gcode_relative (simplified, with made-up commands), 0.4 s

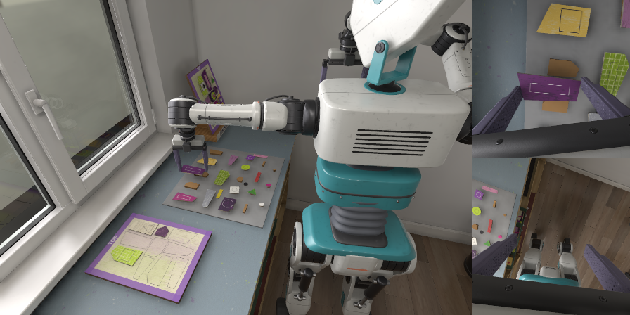R 371 40 1151, 0 0 -100, 0 -100 0, 128. L 267 642 822, 0 0 -100, 6 -100 0, 111. Base. Camera -673 280 1590, 80 14 -59, 14 -99 -4

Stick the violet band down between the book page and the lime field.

T2 G91 G1 X-92.0 Y27.9 Z-0.7 A-0.1 B0.2 C0.4 S107.6
